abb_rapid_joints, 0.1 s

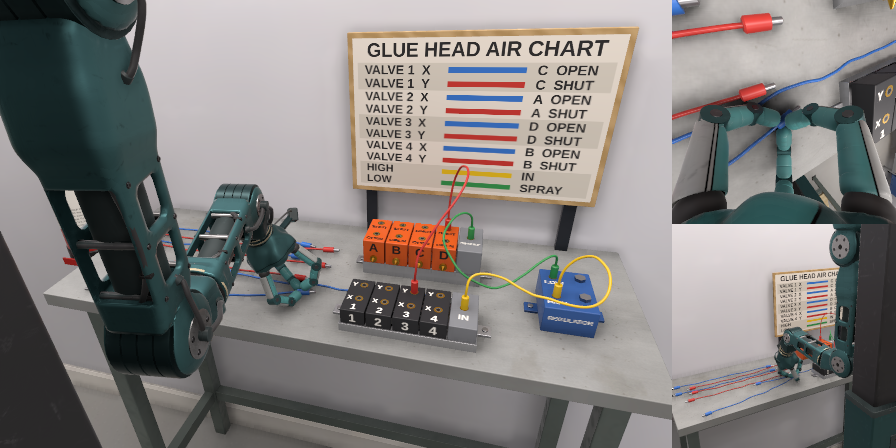R joints -13 -6 107 0 -67 134, 423 13 4, 17 -43 -89, -65 -72 22, 10, tips 0 -14 136, 9 5 133, -13 8 136. Torso joints 766. Base. Camera -189 -326 534, 80 35 -48, 37 -93 -5
MoveAbsJ [-13.3,-5.5,106.8,0.4,-66.7,134.1], vmax, fine, tool0;
g_MoveTo 9.8;
Set_thumb [0.0,-13.9,135.9];
Set_index [9.3,5.4,133.2];
Set_middle [-13.0,7.5,136.1];
Set_torso [766.1];
Set_base [0.0,0.0,0.0];

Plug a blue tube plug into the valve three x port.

MoveAbsJ [-13.2,-5.6,108.0,0.5,-68.4,134.0], vmax, fine, tool0;
g_MoveTo 0.0;
Set_thumb [0.0,-9.4,133.2];
Set_index [5.7,3.8,132.5];
Set_middle [-7.1,4.1,132.5];
Set_base [-0.1,0.0,0.0];
